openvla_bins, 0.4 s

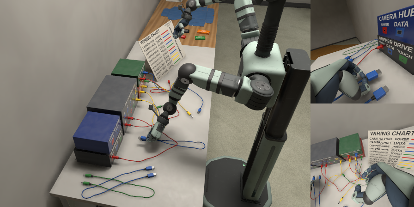R 137 -390 1557, -7 95 -30, -55 22 81, 15, tips 14 20 91, 14 59 91, 5 36 62, -8 34 56. L -42 187 1365, -56 60 57, 9 -64 76, 0, tips 14 -29 91, 16 -43 92, 5 -38 53, -8 -36 47. Base. Camera 1867, -1 -76 -65

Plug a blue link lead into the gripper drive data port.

128 128 128 128 128 128 47 128 128 128 128 128 128 128 128 128 128 128 128 117 125 107 128 132 134 0 128 127 127 128 129 127 128 128 128 128 128 128 128 128 128
